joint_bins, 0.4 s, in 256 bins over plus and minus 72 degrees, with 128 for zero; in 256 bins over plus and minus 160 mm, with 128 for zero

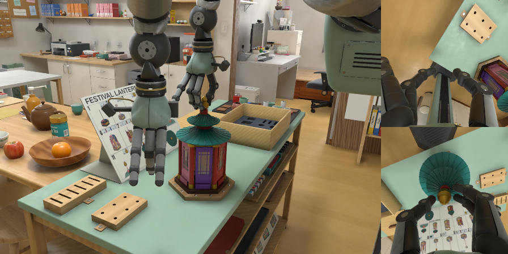R joints 113 12 -112 108 -67 17 111, 454 -13 1075, -1 -1 -100, 28 96 -1, 35, tips 0 -27 145, 23 25 147, 0 26 147, -23 99 132. L joints 116 57 -128 126 -70 2 -88, 419 301 1022, 0 1 -100, 47 -88 -1, 33, tips 0 26 144, 23 -103 129, 0 -24 147, -23 -103 129. Torso joints 841. Base. Camera 78 792 1310, 43 -84 -33, -89 -46 1

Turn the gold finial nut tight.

135 123 120 128 138 132 47 70 128 128 128 128 128 128 128 128 128 128 129 128 128 128 128 128 128 128 128 67 128 128 128 128 128 128 128 128 128 128 128 128 127 128 128 128
